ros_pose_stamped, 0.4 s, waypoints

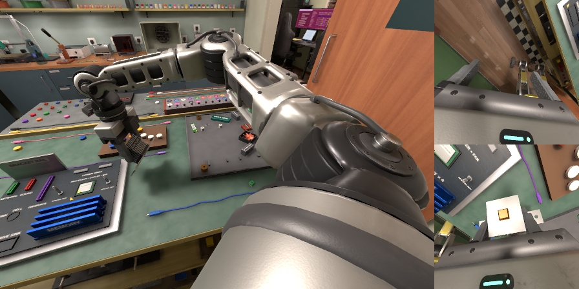R 506 -221 108, -7 -5 -100, 51 -86 1, 56. L 381 384 317, 0 0 -100, 0 -100 0, 110. Base. Head -55 40. Camera 89 -70 438, 44 -63 -64, -82 -57 0
right_pose: {position: {x: 0.5058, y: -0.2212, z: 0.1084}, orientation: {x: 0.964, y: 0.263, z: -0.042, w: 0.015}}
right_gripper: {position: 0.0558}
left_pose: {position: {x: 0.3806, y: 0.3841, z: 0.3173}, orientation: {x: 1.000, y: 0.001, z: 0.000, w: 0.000}}
left_gripper: {position: 0.1100}
base: {forward: 0.0000, left: 0.0000, turn_left: 0.000}
head: {pan: -0.959, tilt: 0.697}

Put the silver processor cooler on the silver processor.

right_pose: {position: {x: 0.5338, y: -0.1642, z: 0.1161}, orientation: {x: 0.988, y: 0.023, z: 0.150, w: 0.000}}
right_gripper: {position: 0.0457}
left_pose: {position: {x: 0.3805, y: 0.3845, z: 0.3170}, orientation: {x: 1.000, y: 0.001, z: 0.000, w: 0.000}}
